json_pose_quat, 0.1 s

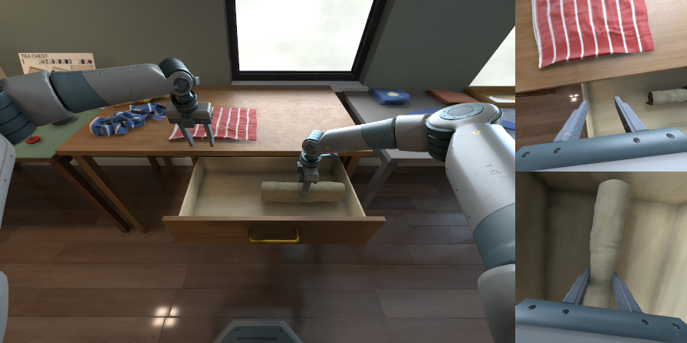R 674 -194 676, 5 0 -100, -100 0 -5, 49. L 713 207 900, 24 0 -97, -1 -100 0, 64. Base. Head 0 45. Camera 138 0 1331, 70 0 -71, 0 -100 0
{"right": {"position": [0.674, -0.194, 0.676], "rotation": [0.016, -0.707, 0.706, -0.017], "gripper": 0.049}, "left": {"position": [0.713, 0.207, 0.900], "rotation": [0.000, 0.992, -0.003, 0.122], "gripper": 0.064}, "base": [0.000, 0.000, 0.000], "head": [0.001, 0.787]}

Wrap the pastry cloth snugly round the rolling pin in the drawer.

{"right": {"position": [0.643, -0.196, 0.682], "rotation": [-0.022, -0.707, 0.706, 0.021], "gripper": 0.039}, "left": {"position": [0.713, 0.207, 0.899]}, "head": [0.001, 0.784]}
